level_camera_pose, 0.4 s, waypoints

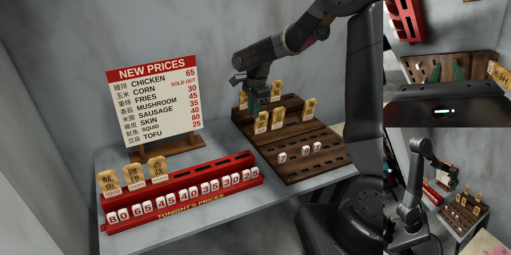R 203 542 783, 0 100 -1, -33 1 94, 28. Base. Camera 685, -3 61 79, 100 5 0
R551636446500600499467501594028 B500500500

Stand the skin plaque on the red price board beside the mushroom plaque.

R563640458500600500467501594028
